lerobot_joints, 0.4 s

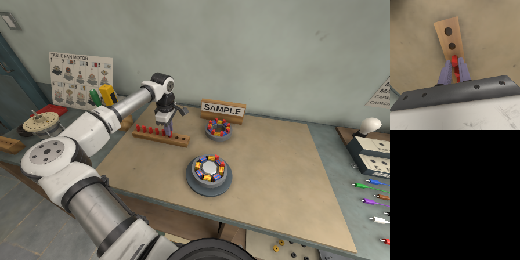R joints -74 97 88 92 83 92 72, 725 256 73, 0 1 -100, -100 0 0, 17. Torso joints 605. Base. Head 14 43. Camera 251 20 552, 71 18 -68, 24 -97 0
{"j1.pos": -74.2, "j2.pos": 97.2, "j3.pos": 88.0, "j4.pos": 92.1, "j5.pos": 83.1, "j6.pos": 91.7, "j7.pos": 72.1, "grip.pos": 16, "t1.pos": 604.7, "forward.pos": 0.0, "left.pos": 0.0, "turn_left.pos": 0.0, "pan.pos": 14.0, "tilt.pos": 42.5}

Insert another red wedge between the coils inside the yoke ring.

{"j1.pos": -74.2, "j2.pos": 97.4, "j3.pos": 87.7, "j4.pos": 92.0, "j5.pos": 82.9, "j6.pos": 91.9, "j7.pos": 72.1, "grip.pos": 0, "t1.pos": 604.7, "forward.pos": 0.1, "left.pos": -0.3, "turn_left.pos": 0.0, "pan.pos": 14.0, "tilt.pos": 42.5}
